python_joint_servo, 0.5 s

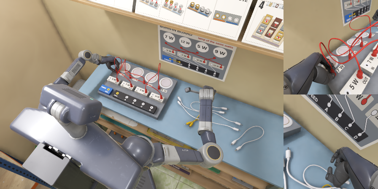R joints 54 74 -86 72 64 -53 16, 630 -320 54, 0 0 -100, 100 8 0, 6, tips 17 32 106, 18 62 108, 6 43 74, -10 41 66, -21 39 60. L joints 58 64 -72 66 93 -60 -21, 596 281 64, -4 -37 -93, -92 38 -11, 4, tips 14 -36 125, 24 -55 126, 6 -55 125, -10 -43 56, -22 -42 51. Torso joints 526. Base. Camera -112 -419 1202, 44 33 -83, 47 -88 -9
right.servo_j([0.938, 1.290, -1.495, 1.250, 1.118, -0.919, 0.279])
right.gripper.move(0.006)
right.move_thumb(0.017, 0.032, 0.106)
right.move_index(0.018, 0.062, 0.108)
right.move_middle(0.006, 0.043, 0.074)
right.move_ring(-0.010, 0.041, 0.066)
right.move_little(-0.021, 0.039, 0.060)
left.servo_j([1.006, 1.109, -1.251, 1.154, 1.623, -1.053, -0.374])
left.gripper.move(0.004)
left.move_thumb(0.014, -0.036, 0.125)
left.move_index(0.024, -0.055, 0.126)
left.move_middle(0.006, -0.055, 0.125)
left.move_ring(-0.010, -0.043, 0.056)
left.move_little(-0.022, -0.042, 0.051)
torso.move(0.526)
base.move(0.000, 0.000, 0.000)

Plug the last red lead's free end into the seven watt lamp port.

right.servo_j([0.936, 1.290, -1.495, 1.246, 1.119, -0.919, 0.278])
right.move_index(0.018, 0.063, 0.108)
right.move_middle(0.006, 0.044, 0.074)
left.servo_j([1.002, 1.102, -1.253, 1.146, 1.619, -1.048, -0.382])
left.gripper.move(0.000)
left.move_thumb(0.016, -0.049, 0.120)
left.move_index(0.022, -0.047, 0.123)
left.move_middle(0.006, -0.050, 0.123)
left.move_little(-0.021, -0.041, 0.051)
